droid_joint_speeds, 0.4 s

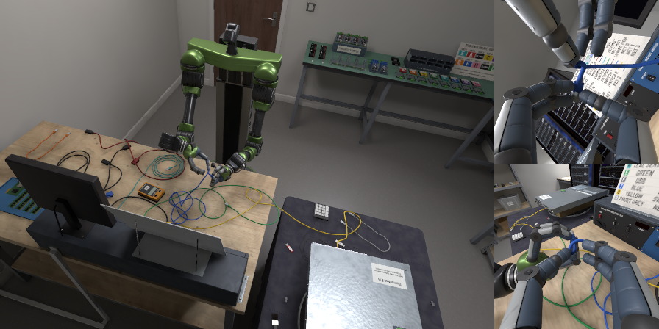R joints -7 38 96 80 -102 56, 666 63 1082, 50 79 -35, 84 -54 0, 16, tips 0 -17 146, 12 16 147, -12 16 146. L joints -6 8 115 24 -42 -9, 696 116 1073, 82 -19 55, 47 -34 -82, 7, tips 0 12 128, 12 -12 130, -12 -12 130. Torso joints 480. Base. Camera 1582 418 2107, -70 -12 -70, -24 97 8

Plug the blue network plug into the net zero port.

[0.00, 0.00, 0.00, 0.00, 0.00, 0.00, 0.87, 0.000, -0.003, 0.000, 0.000, 0.000, 0.000, 0.000, 0.000, 0.000, 0.00, 0.00, 0.00, 0.00, 0.00, 0.00, 1.00, 0.000, 0.000, 0.000, 0.000, 0.000, 0.000, 0.000, 0.000, 0.000, 0.000, -0.004, 0.312, -0.001]
